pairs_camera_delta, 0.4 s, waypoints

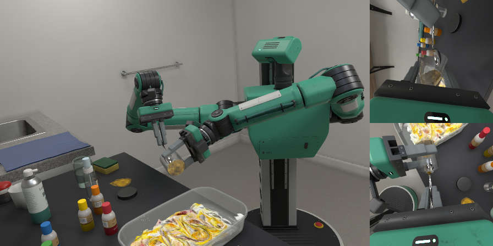R -75 60 930, 24 96 -14, -93 19 -31, 7. L -41 119 848, -76 57 -31, 42 79 44, 57. Camera 480, -10 -95 -29

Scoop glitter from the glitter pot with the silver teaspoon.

R: position x=+14 y=+11 z=-27 rotation rx=+4.4 ry=-1.0 rz=+1.4 grip=-7 | L: position x=+0 y=+0 z=+0 grip=-17
